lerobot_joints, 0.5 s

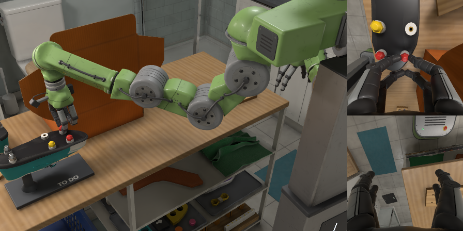R joints 24 -30 83 62 114 155 1, 416 -342 113, 0 0 -100, 0 100 0, 126, tips 18 -74 147, 18 74 147, -18 74 147, -18 -74 147. L joints 49 36 56 16 129 140 -92, 460 609 191, 1 -6 -100, 98 18 0, 13, tips 19 13 146, 18 -16 147, -18 -7 144, -18 6 144. Torso joints 748. Base. Camera -613 789 982, 71 -38 -59, -47 -88 1
{"right_j1.pos": 23.5, "right_j2.pos": -29.6, "right_j3.pos": 83.1, "right_j4.pos": 61.8, "right_j5.pos": 114.1, "right_j6.pos": 154.7, "right_j7.pos": 0.6, "right_grip.pos": 100, "right_thumb_x.pos": 18.4, "right_thumb_y.pos": -73.8, "right_thumb_z.pos": 146.7, "right_index_x.pos": 18.4, "right_index_y.pos": 73.7, "right_index_z.pos": 146.7, "right_middle_x.pos": -18.4, "right_middle_y.pos": 73.7, "right_middle_z.pos": 146.7, "right_ring_x.pos": -18.4, "right_ring_y.pos": -73.6, "right_ring_z.pos": 146.7, "left_j1.pos": 48.6, "left_j2.pos": 35.8, "left_j3.pos": 55.7, "left_j4.pos": 15.6, "left_j5.pos": 128.9, "left_j6.pos": 140.1, "left_j7.pos": -91.5, "left_grip.pos": 10, "left_thumb_x.pos": 18.5, "left_thumb_y.pos": 12.9, "left_thumb_z.pos": 146.1, "left_index_x.pos": 18.4, "left_index_y.pos": -15.8, "left_index_z.pos": 146.7, "left_middle_x.pos": -18.4, "left_middle_y.pos": -6.5, "left_middle_z.pos": 143.6, "left_ring_x.pos": -18.4, "left_ring_y.pos": 6.5, "left_ring_z.pos": 143.7, "t1.pos": 748.1, "forward.pos": 0.0, "left.pos": 0.0, "turn_left.pos": 0.0}

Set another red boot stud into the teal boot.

{"right_j1.pos": 23.5, "right_j2.pos": -29.5, "right_j3.pos": 82.5, "right_j4.pos": 62.1, "right_j5.pos": 114.4, "right_j6.pos": 154.4, "right_j7.pos": 0.9, "right_grip.pos": 100, "right_thumb_x.pos": 18.4, "right_thumb_y.pos": -73.8, "right_thumb_z.pos": 146.7, "right_index_x.pos": 18.4, "right_index_y.pos": 73.6, "right_index_z.pos": 146.7, "right_middle_x.pos": -18.4, "right_middle_y.pos": 73.6, "right_middle_z.pos": 146.7, "right_ring_x.pos": -18.4, "right_ring_y.pos": -73.6, "right_ring_z.pos": 146.7, "left_j1.pos": 48.5, "left_j2.pos": 36.0, "left_j3.pos": 55.9, "left_j4.pos": 13.9, "left_j5.pos": 124.7, "left_j6.pos": 141.7, "left_j7.pos": -144.4, "left_grip.pos": 0, "left_thumb_x.pos": 18.6, "left_thumb_y.pos": 12.4, "left_thumb_z.pos": 146.0, "left_index_x.pos": 18.4, "left_index_y.pos": -14.5, "left_index_z.pos": 147.0, "left_middle_x.pos": -18.4, "left_middle_y.pos": -6.8, "left_middle_z.pos": 143.6, "left_ring_x.pos": -18.4, "left_ring_y.pos": 6.7, "left_ring_z.pos": 143.6, "t1.pos": 750.0, "forward.pos": -0.1, "left.pos": 0.0, "turn_left.pos": 0.0}
